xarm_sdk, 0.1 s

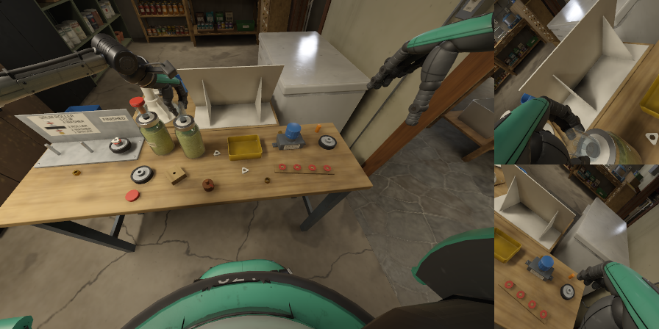R 374 -313 380, 0 0 -100, 100 0 0, 96, tips 15 -12 123, 21 106 124, 4 106 125, -13 107 122, -28 104 102. L 615 168 221, 0 -1 -100, -94 35 0, 27, tips 13 -26 124, 23 -68 125, 5 -68 125, -10 -43 56, -22 -42 51. Base. Camera 117 -8 556, 59 -7 -81, -10 -99 1
right.set_servo_cartesian([374.5, -312.9, 380.5, 180.0, 0.0, 90.0])
right.set_gripper_position(850)
right.move_thumb(14.9, -12.0, 123.1)
right.move_index(21.1, 105.6, 124.2)
right.move_middle(3.9, 106.3, 125.3)
right.move_ring(-12.6, 106.7, 121.6)
right.move_little(-28.1, 104.3, 102.2)
left.set_servo_cartesian([615.1, 167.6, 220.5, 180.0, -0.8, -110.4])
left.set_gripper_position(241)
left.move_thumb(13.2, -25.8, 124.0)
left.move_index(23.0, -67.9, 125.0)
left.move_middle(5.0, -68.1, 125.1)
left.move_ring(-10.0, -43.0, 55.9)
left.move_little(-21.9, -41.9, 50.6)
base.move(0.0, 0.0, 0.0)

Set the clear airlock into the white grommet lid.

right.set_servo_cartesian([375.7, -312.8, 380.0, 180.0, 0.0, 90.0])
left.set_servo_cartesian([615.2, 168.5, 209.2, 179.6, -0.8, -110.4])
left.set_gripper_position(109)
left.move_thumb(20.3, -70.8, 101.0)
left.move_index(20.1, -43.5, 116.2)
left.move_middle(5.1, -44.3, 114.2)
left.move_ring(-10.2, -42.6, 55.9)
left.move_little(-21.4, -41.6, 50.8)
base.move(0.0, -0.1, 0.0)
